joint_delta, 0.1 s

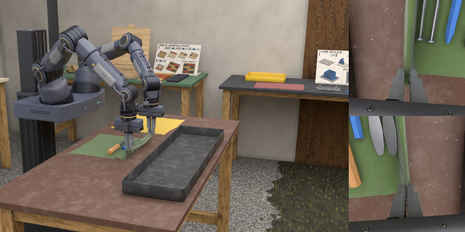R joints 24 52 6 76 -31 48 -89, 545 -376 50, 1 1 -100, 100 -2 1, 2. L joints -27 80 8 53 -29 60 -44, 546 -122 50, 0 0 -100, -100 1 0, 8. Torso joints 573. Base. Camera 1222 -1916 618, -29 92 -25, 95 30 1

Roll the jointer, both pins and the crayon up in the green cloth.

R501451501550501499504502 L487453501558502495522499 B500500500
